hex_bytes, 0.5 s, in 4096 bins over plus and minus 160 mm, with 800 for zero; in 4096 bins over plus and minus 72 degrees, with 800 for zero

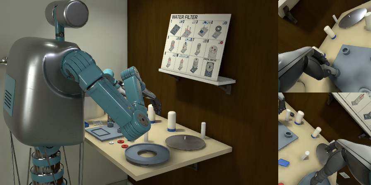R 42 455 1489, 0 100 0, 84 0 54, 96, tips 15 -12 123, 21 106 124, 4 106 125. L -70 523 1784, -1 100 3, -98 -1 -20, 13, tips 15 -32 124, 24 -57 125, 6 -63 125. Base. Camera 618, 0 23 97, 100 -1 0

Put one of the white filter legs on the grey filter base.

8008008008008008000008008008008008008008008008008057FC864800800800D827F288282180C7BA8128027AE81A800800800
